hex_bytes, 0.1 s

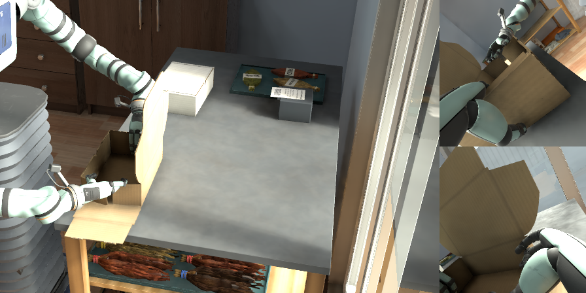R -246 906 1328, 19 22 96, 98 -6 -18, 46, tips 18 -3 94, 12 74 96, 5 37 62. L -211 963 1562, 0 97 -23, -3 23 97, 10, tips 13 -31 103, 18 -52 104, 4 -55 103. Base. Camera 982, 2 51 86, 100 -4 0

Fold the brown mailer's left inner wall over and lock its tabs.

8027FC7FD80080080070180080080080080080080080080080D805818800800800FFF7F67ED7F68027EB8058007DC819800800800
